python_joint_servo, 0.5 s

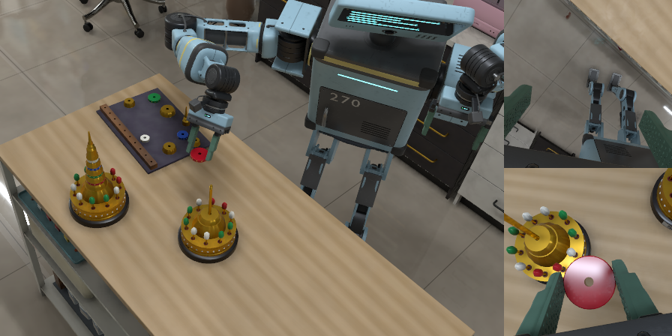R joints 101 78 -70 129 -112 81 57, 470 -366 219, 53 -6 -84, -11 -99 0, 49. L joints 8 143 43 108 144 -89 45, 364 233 428, 0 0 -100, 0 -100 0, 110. Torso joints 454. Base. Camera 1525 57 1356, -67 -17 -72, -34 94 9
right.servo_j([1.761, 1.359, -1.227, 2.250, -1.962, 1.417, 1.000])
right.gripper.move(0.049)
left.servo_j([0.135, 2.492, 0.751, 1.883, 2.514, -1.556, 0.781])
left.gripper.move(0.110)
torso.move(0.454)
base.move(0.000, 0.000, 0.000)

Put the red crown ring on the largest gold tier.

right.servo_j([1.869, 0.998, -1.235, 1.985, -1.997, 1.535, 0.999])
right.gripper.move(0.039)
left.servo_j([0.138, 2.491, 0.753, 1.880, 2.516, -1.560, 0.781])
torso.move(0.452)
